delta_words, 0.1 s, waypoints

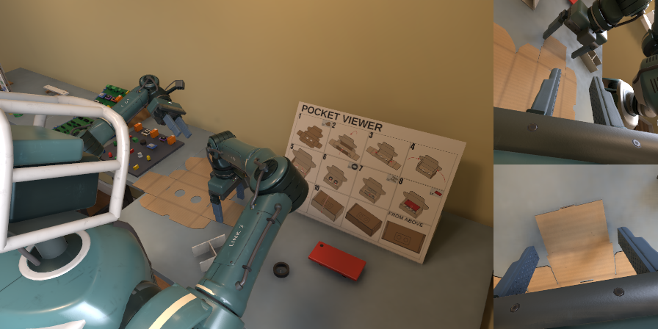R -94 713 767, 0 100 0, -53 0 -85, 98. L -230 566 940, 54 41 -74, -48 -57 -67, 36. Base. Camera 744, -4 60 80, 100 7 0

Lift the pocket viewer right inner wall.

R down 16 away 1 tipaway 0 L right 0 tipaway 0 B500500500
